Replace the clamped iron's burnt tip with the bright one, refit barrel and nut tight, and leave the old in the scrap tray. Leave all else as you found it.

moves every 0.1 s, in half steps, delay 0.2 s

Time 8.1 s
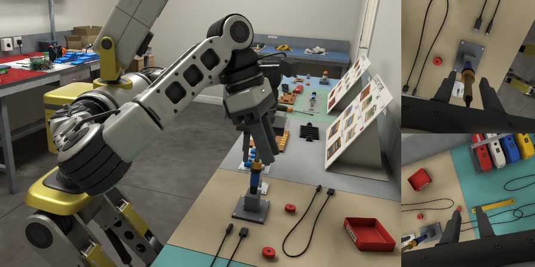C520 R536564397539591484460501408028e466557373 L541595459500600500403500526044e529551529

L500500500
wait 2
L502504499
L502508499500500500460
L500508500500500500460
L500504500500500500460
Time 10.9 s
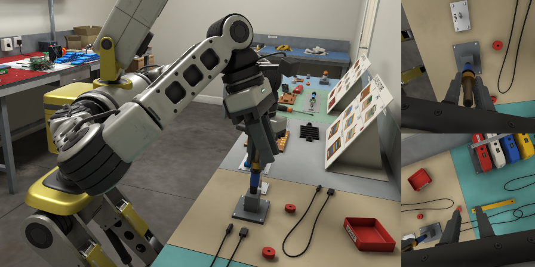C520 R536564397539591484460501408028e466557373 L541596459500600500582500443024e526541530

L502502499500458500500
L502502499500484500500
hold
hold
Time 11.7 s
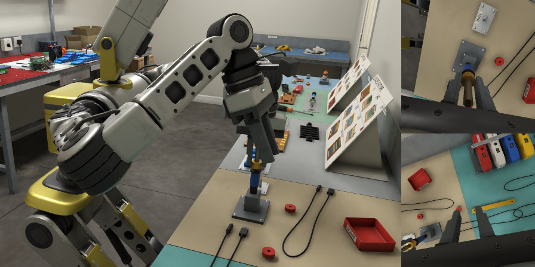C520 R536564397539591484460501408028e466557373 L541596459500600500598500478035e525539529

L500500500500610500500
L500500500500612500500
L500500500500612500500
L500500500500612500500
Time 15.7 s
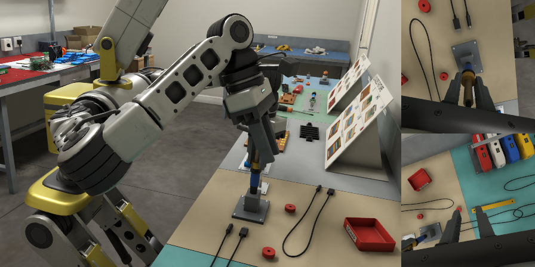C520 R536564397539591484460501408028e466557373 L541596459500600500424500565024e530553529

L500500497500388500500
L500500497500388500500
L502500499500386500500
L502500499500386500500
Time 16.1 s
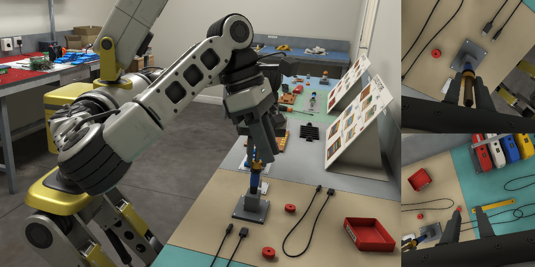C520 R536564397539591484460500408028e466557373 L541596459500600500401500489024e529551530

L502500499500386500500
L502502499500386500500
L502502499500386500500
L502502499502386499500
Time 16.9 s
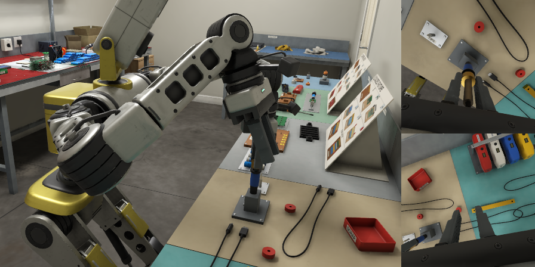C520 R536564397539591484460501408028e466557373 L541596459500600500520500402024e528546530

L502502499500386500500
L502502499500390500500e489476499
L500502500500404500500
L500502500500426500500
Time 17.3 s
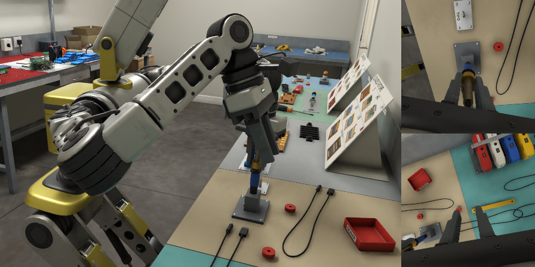C520 R536564397539591484460501408028e466557373 L541596459500600500585500448024e526543530

L500502500500458500500
L500502500500484500500
hold
hold
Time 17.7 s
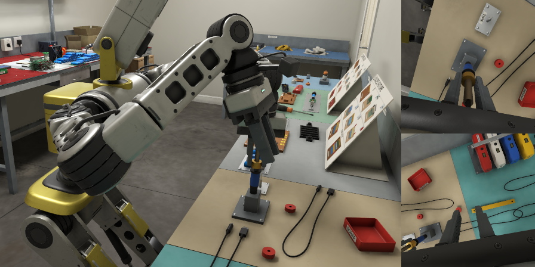C520 R536564397539591484460501408028e466557373 L541596459500600500600500490024e525539529

L500502500500512500511
L500502500500530500500
L500502500500564500500
L500500500500594500500
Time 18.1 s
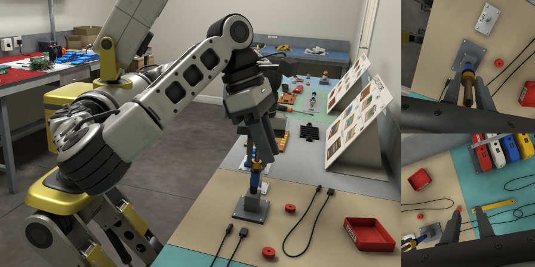C520 R536564397539591484460501408028e466557373 L541596459500600500599500486035e525539529

L501500502500610500500
L500500500500614500500
L500500500500614500500
L500500500500614500500
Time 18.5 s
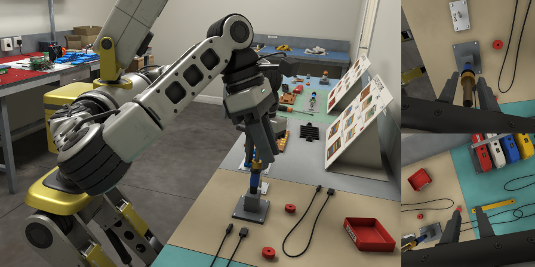C520 R536564397539591484460501408028e466557373 L541597459500600500568500427035e526542530

L500500500500614500500
L500500500500614500500
L500500500500612500500
L500500500500612500500
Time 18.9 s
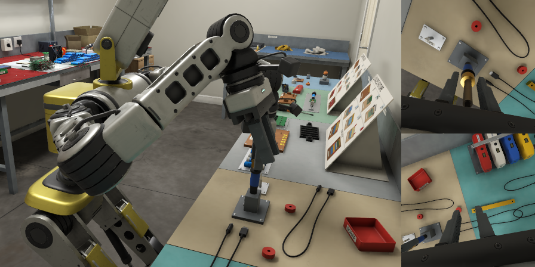C520 R536564397539591484460501408028e466557373 L541597459500600500491500400035e528546530

L500500500499614498500
L500500500500614500500
L500500500500614500500
L500500500500614500500
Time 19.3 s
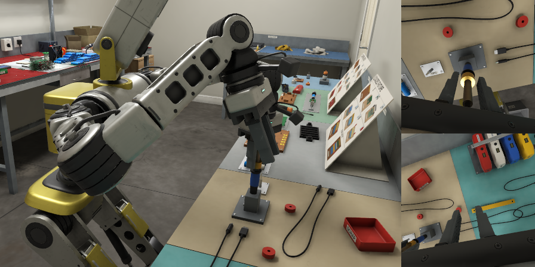C520 R536564397539591484460501408028e466557373 L541597459500600500421500439035e529549530

L500500500500614500500
L500500500500614500500
L500500500500614500500
L500500500500614500500
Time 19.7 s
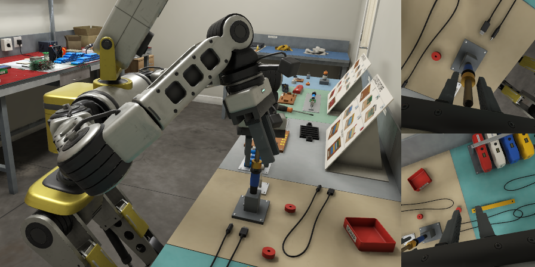C520 R536564397539591484460501408028e466557373 L541596459500600500401500517035e530552529

L500500500500614500500
L500500500500614500500
L500502500500612500500
L500500500500612500500
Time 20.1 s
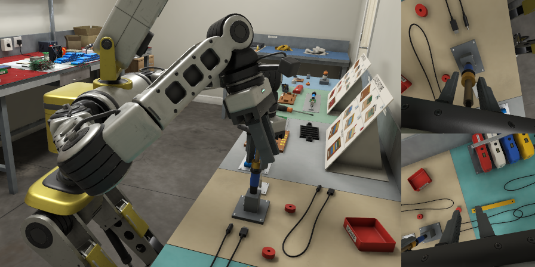C520 R536564397539591484460501408028e466557373 L541596459500600500446500584035e530554529

L500500500500614500500
L500500500500614500500
L500500500500614500500
L500500500500610500500
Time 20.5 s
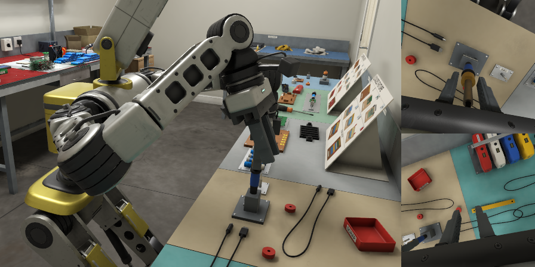C520 R536564397539591484460501408028e466557373 L541596459500600500525500597035e531556529

L500500500500596500500
L500500500502572499465
L500500500502532499500
L500500500500488500500
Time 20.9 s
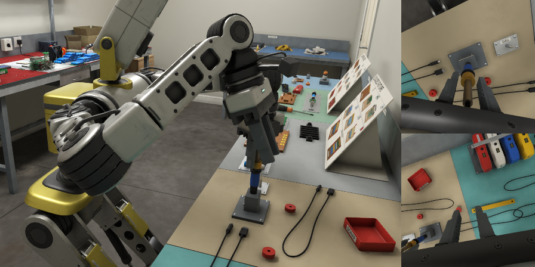C520 R536564397539591484460501408028e466557373 L541596459500600500584500555030e531557529

L500500500500440500500
L500500500500406500500
L500500500500390500500
L500500500500388500500
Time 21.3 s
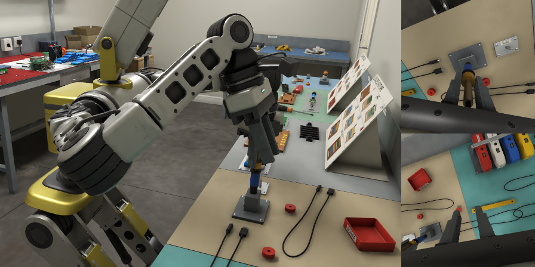C520 R536564397539591484460501408028e466557373 L541596459500600500572500570024e531557529

L500500500500386500500
L500500500500386500500
L500500500500386500500e497486503
L500500500500386500500
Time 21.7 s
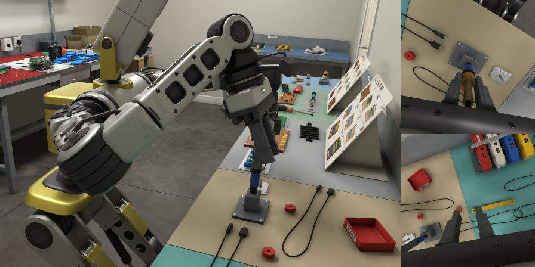C520 R536564397539591484460501408028e466557373 L541596459500600500498500600024e531556529

L500500500500386500500
L500500500500386500500
L500500500500386500500
L500500500500386500500
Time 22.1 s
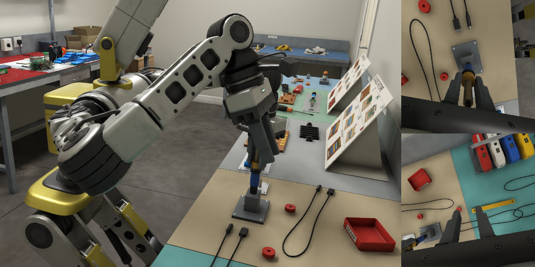C520 R536564397539591484460501408028e466557373 L541596459500600500425500566024e530553529

L500500500500386500500
L502500499500386500500
L502500499500386500500
L502500499500386500500
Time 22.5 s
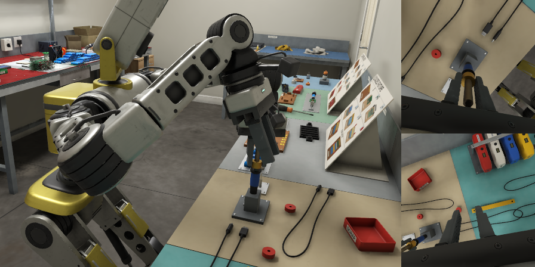C520 R536564397539591484460501408028e466557373 L541596459500600500401500489024e529551530

L502502499500386500500
L502502499500388500500
L502502499500388500500
L502502499500386500500e493480501
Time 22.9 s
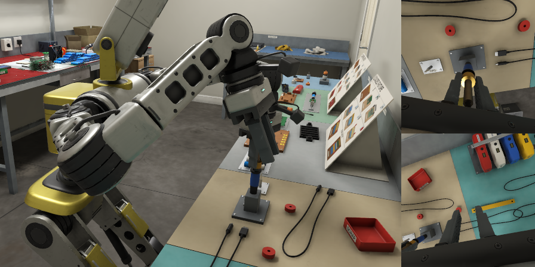C520 R536564397539591484460501408028e466557373 L541596459500600500441500419024e529549530

L502502499500386500500
L502502499500386500500
L502502499500386500500
L502502499500386500500
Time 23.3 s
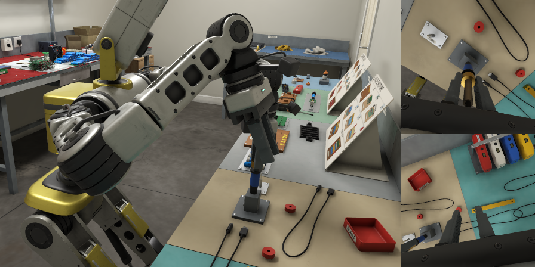C520 R536564397539591484460501408028e466557373 L541596459500600500519500402024e528546530

L502502499500386500500
L500502500500390500500
L500502500500404500500
L500502500500426500500
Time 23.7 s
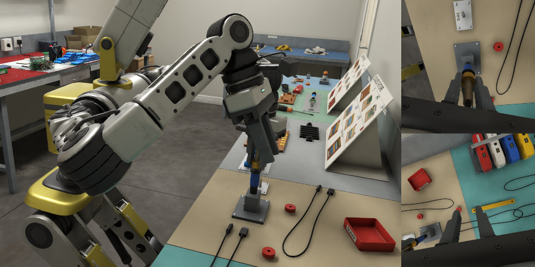C520 R536564397539591484460501408028e466557373 L541596459500600500585500448024e526542530

L500502500500458500500
hold
hold
L500502500500500500500
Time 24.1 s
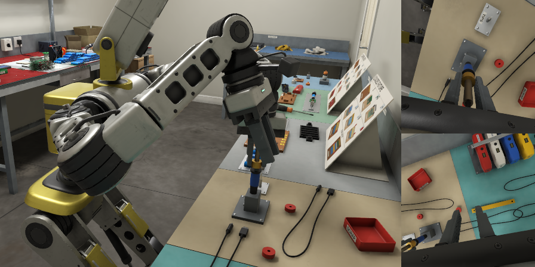C520 R536564397539591484460501408028e466557373 L541596459500600500599500490024e525540529

hold
hold
L500502500500512500511
L500502500500530500500
L500502500500564500500
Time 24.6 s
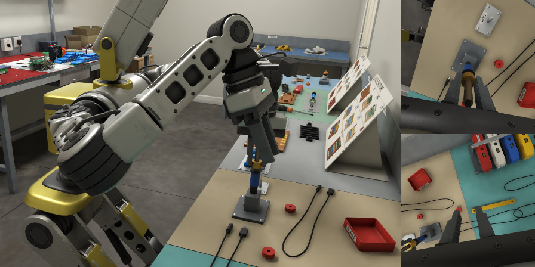C520 R536564397539591484460501408028e466557373 L541596459500600500600500491024e525540529

L500500500500594500500
L500500500500610500500
L500500500500614500500
L500500500500614500500
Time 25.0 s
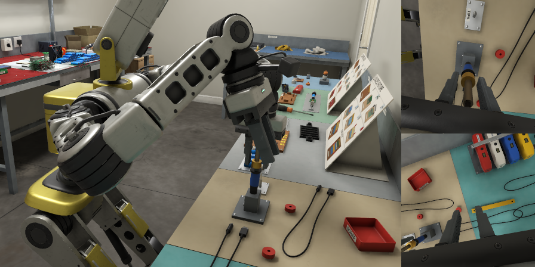C520 R536564397539591484460501408028e466557373 L541597459500600500587500450035e526542530

L500500500500614500500
L502500499500612500500
L500500500500612500500
L500500500499614498500
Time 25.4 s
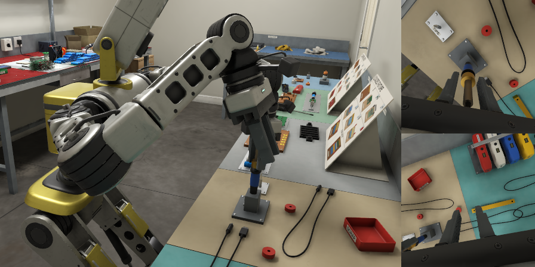C520 R536564397539591484460501408028e466557373 L541597459500600500522500402035e528546530

L500500500499614498500
L500500500500614500500
L500500500500614500500
L500500500500614500500
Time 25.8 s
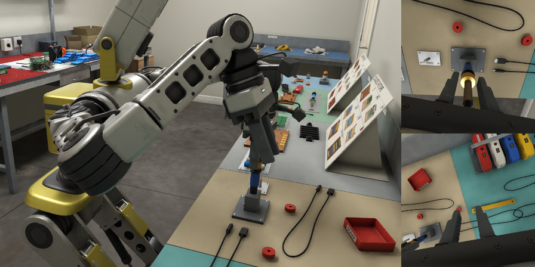C520 R536564397539591484460501408028e466557373 L541596459500600500443500418035e529549530

L500500500500614500500
L500500500500614500500
L500500500500614500500
L500500500500614500500
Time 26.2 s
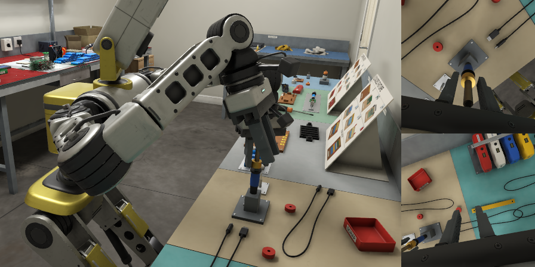C520 R536564397539591484460501408028e466557373 L541596459500600500401500487035e530552529

L500500500500614500500
L500500500500614500500
L500500500500612500500
L500500500500612500500
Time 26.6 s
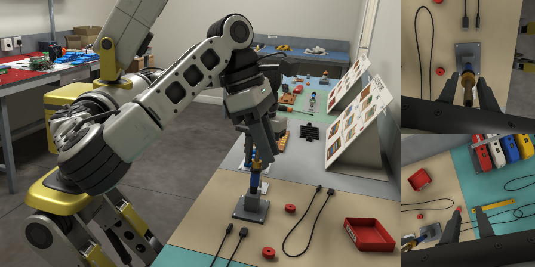C520 R536564397539591484460501408028e466557373 L541596459500600500423500564035e530554529

L500500500500614500500
L500502500500614500500
L500500500500614500500
L500500500500614500500
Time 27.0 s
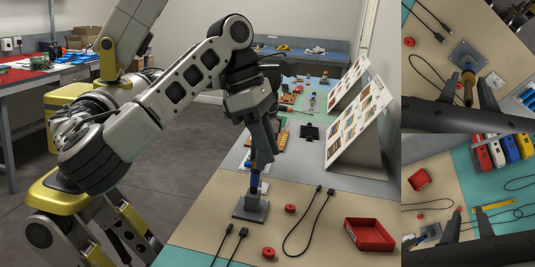C520 R536564397539591484460501408028e466557373 L541596459500600500495500600035e530556529

L500500500500610500500
L500500500500596500500
L500500500500574500465
L500500500500532500500
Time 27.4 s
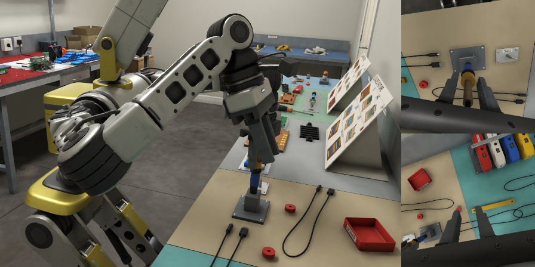C520 R536564397539591484460501408028e466557373 L541596459500600500570500572035e531557529

L500500500500488500500
L500500500500440500500
L500500500502406499500
L500500500500390500500
